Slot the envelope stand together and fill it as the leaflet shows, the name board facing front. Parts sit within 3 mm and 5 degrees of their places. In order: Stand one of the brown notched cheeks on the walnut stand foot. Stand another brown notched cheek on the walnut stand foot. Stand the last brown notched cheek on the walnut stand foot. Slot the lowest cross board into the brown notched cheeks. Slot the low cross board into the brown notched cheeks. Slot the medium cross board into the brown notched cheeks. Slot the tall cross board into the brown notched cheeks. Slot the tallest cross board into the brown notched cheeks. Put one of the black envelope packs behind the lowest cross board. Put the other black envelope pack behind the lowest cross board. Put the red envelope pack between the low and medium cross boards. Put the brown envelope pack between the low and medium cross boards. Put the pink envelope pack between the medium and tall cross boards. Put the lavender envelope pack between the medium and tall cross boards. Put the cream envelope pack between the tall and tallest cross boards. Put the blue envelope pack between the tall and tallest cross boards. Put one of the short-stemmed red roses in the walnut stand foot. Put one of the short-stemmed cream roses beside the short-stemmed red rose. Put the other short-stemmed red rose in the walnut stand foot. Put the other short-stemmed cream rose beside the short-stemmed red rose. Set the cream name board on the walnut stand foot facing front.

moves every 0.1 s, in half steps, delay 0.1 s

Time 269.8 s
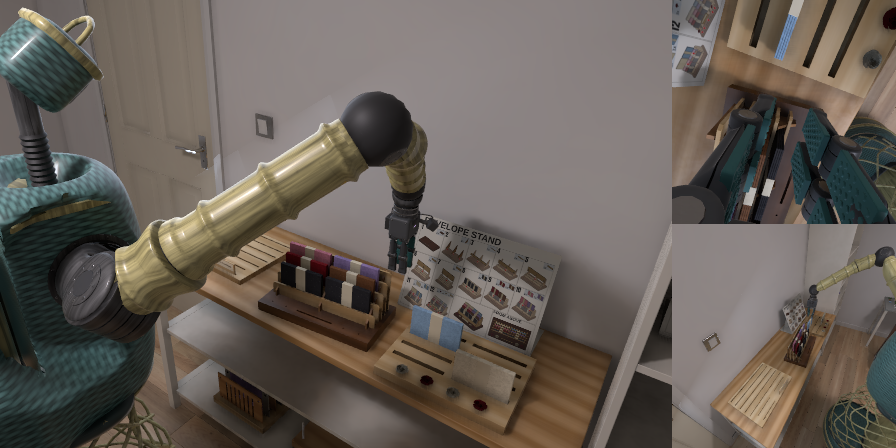C527 R551675540500600500448500414026e517555445

R570522423500504500500e518524445
R568522424e517524447
R566522425e516526450
R565522428497502499503e515526453
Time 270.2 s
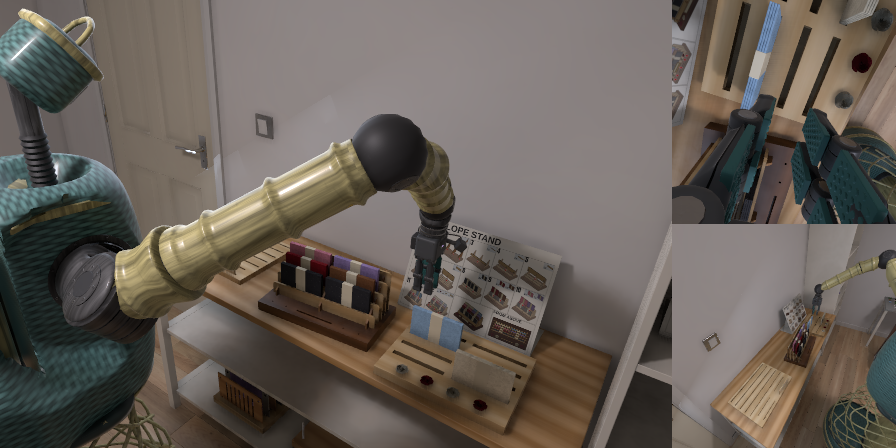C527 R566680524499600500447499415026e521560433

R565522428
R567522427499502498500
R566522425
R566522425500502500500
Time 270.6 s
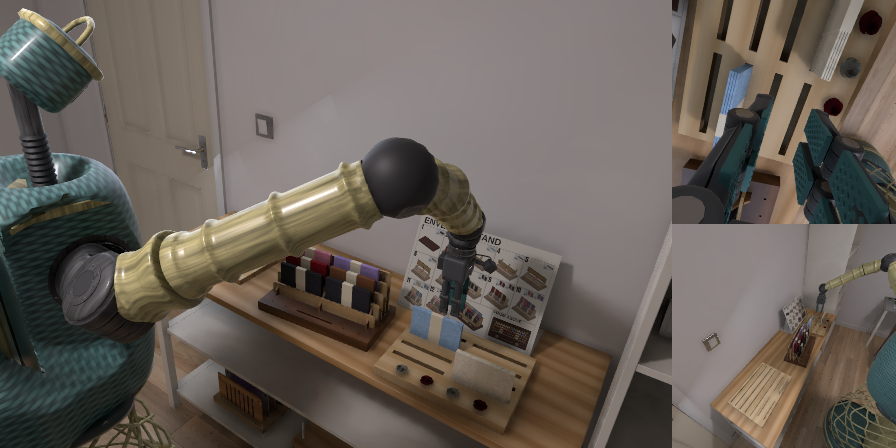C527 R580685508499600499445499416029e524566423

R567522427e514536458
R567522427499502498500e512536459
R567522427499502498500e510532465
R564522429499502498500e510534469
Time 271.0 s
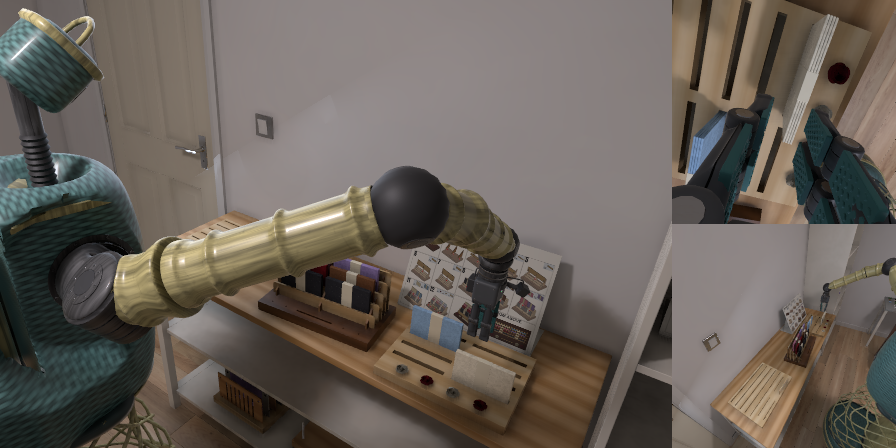C527 R595690492499600499444499417029e526573413

R554526441499502498500
R541530455
R523530476
R508524489
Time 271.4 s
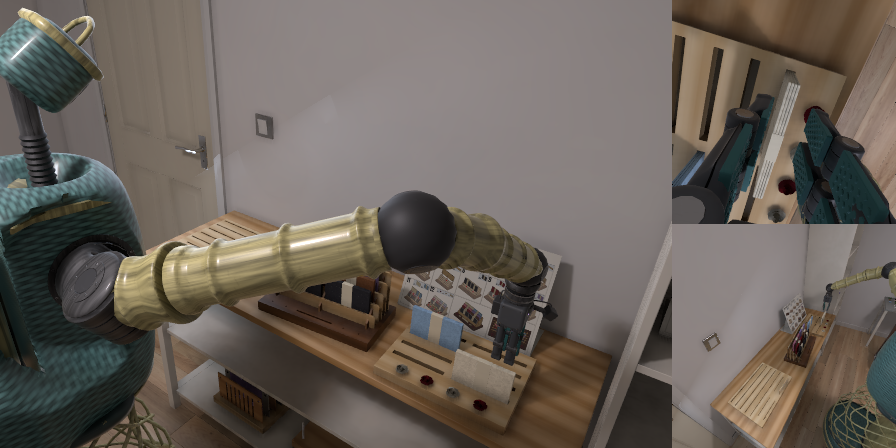C527 R606696479499600499443499418029e529580409

hold
R496502500
R497498504
hold
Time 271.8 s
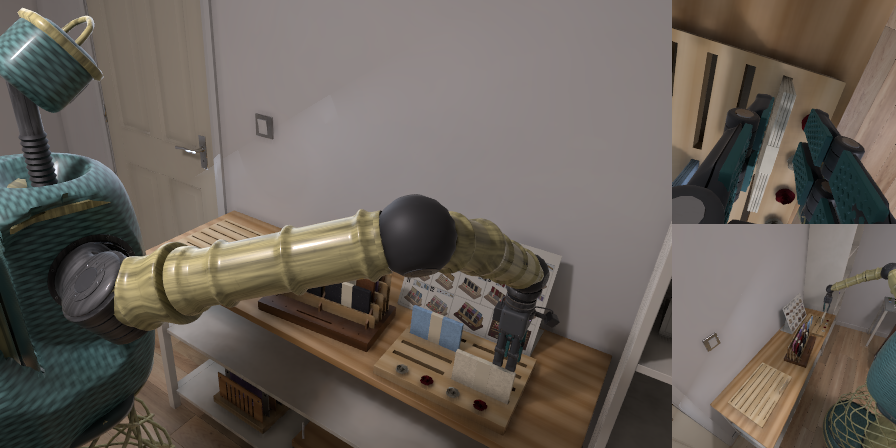C527 R606699479499600499443499418029e529582409

hold
hold
hold
R496498502
hold
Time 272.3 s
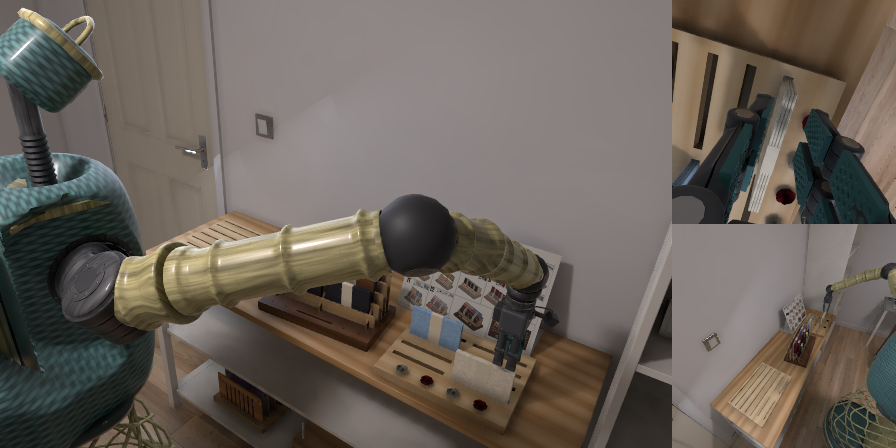C527 R606699479499600499443499418029e529582409

hold
hold
R498512501
R498526501
R498542501501502502500
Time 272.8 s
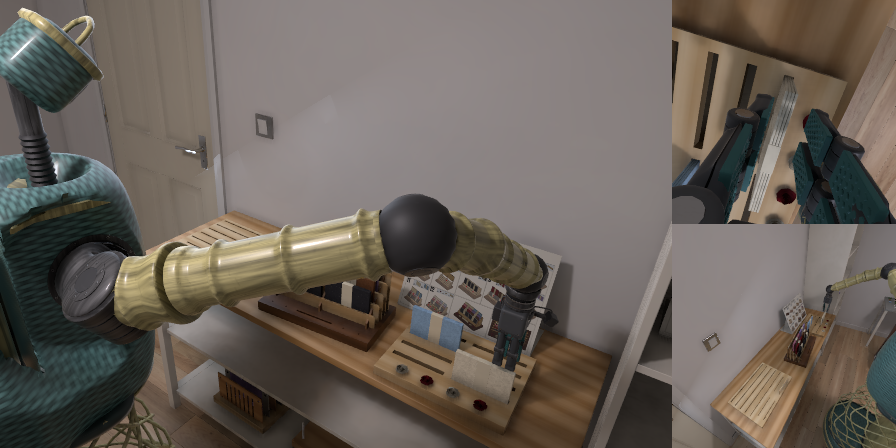C527 R606700479500600499443499418029e530582409

R498546501
R498540501
R499522503
R496508502
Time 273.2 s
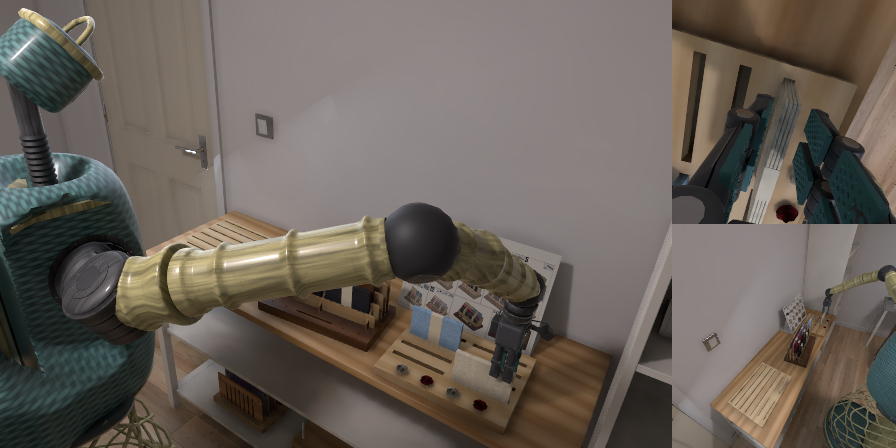C527 R606709479498600499443499418029e531586412

R498500501
hold
R500498500500500500471
R498498501
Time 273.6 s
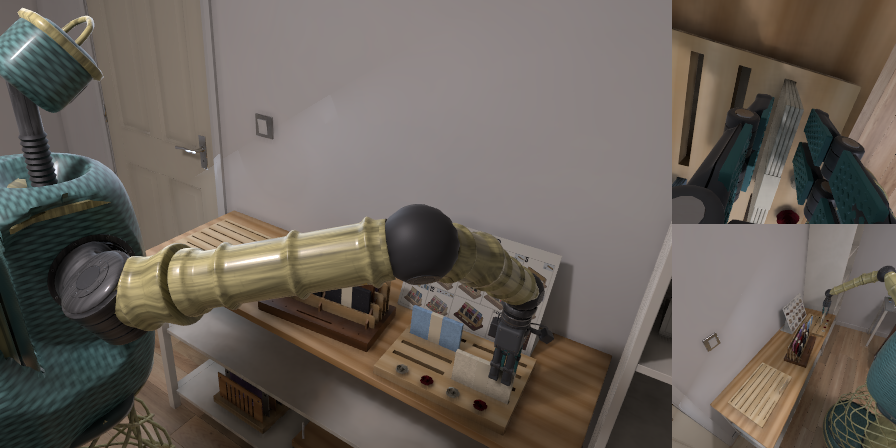C527 R606710479499600500443499418029e532587412

hold
hold
hold
R498488501
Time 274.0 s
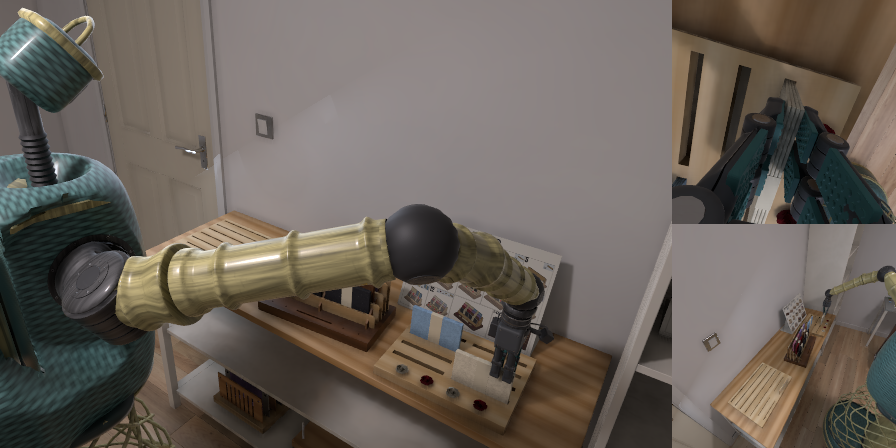C527 R606710479499600500443499418012e532587412

R498476501
R498462501e492486486
R497456499e492484486
R500460500e492486486
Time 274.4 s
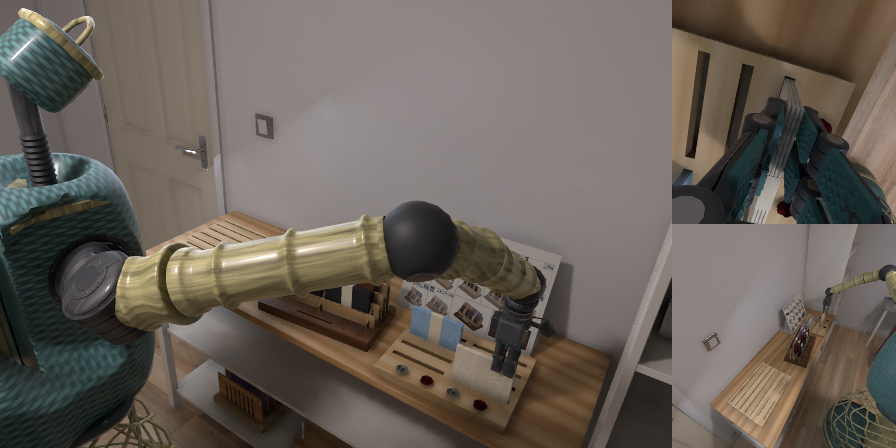C527 R605705479499600500443499418012e531585411

R498472501e494488494
R498486501e496492497
hold
hold
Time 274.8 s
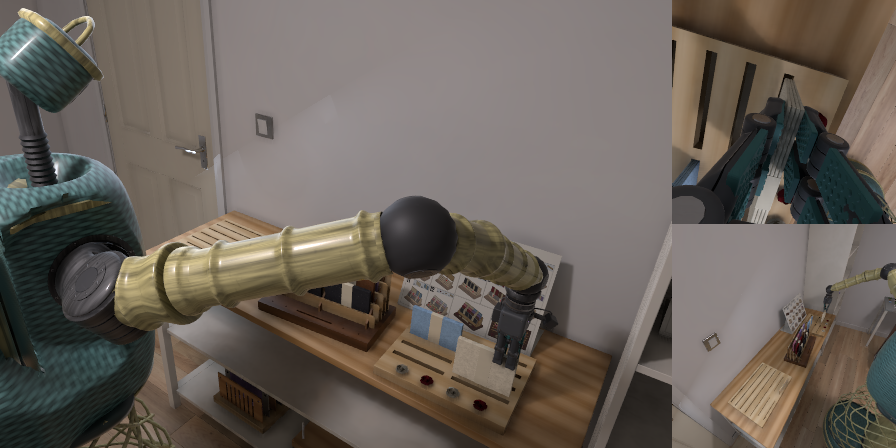C527 R605700479499600500443499418012e530582409

hold
R496484505
R488468511
R466458534
R442460557500498500500
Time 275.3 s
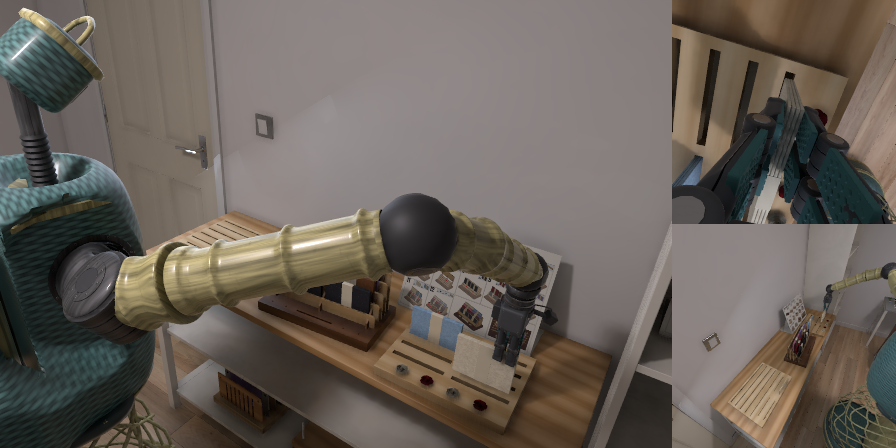C527 R605697480499600500443499418012e529581409

R429462571e486460521
R428464569e487464523
R428464569500498500500e486462528
R427464572e486462533
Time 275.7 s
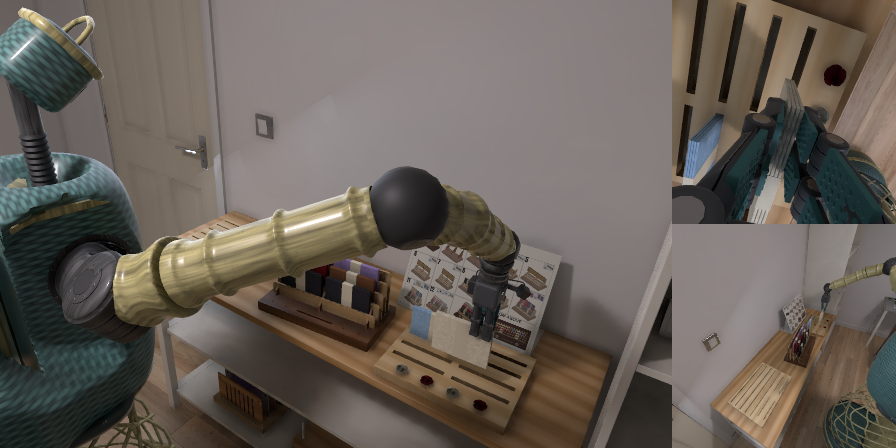C527 R591689494499600499444499417012e526572413

R427464574e486464537
R426464577501498502500e485466540
R427464574e485466543
R427466572e483466544
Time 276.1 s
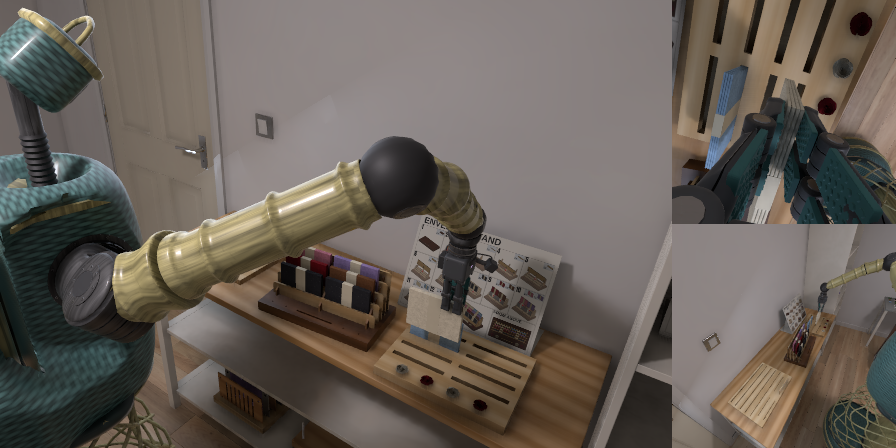C527 R576681509500600500445500417012e522563421

R427466572500498500500e483468544
R427464572
R426464573
R427464574499498503500
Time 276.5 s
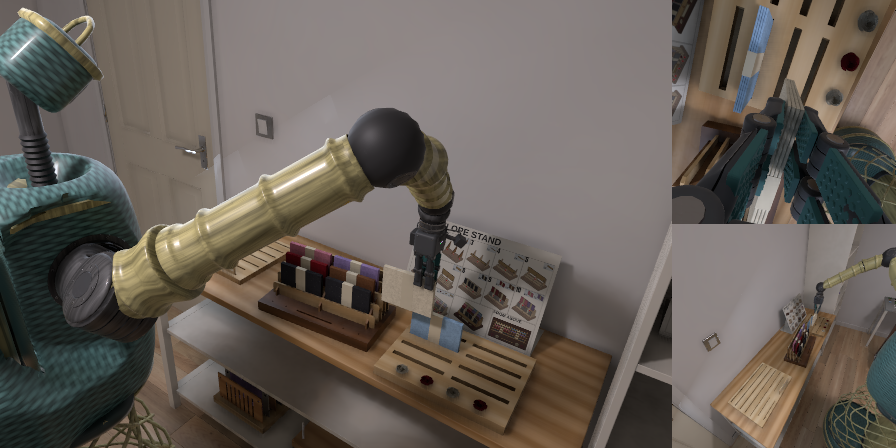C527 R561674525500600499446500416012e518556431

R427466572e479476550
R430466572501498502500e480478547
R429466571e477476549
R427464572500498500500e473476551
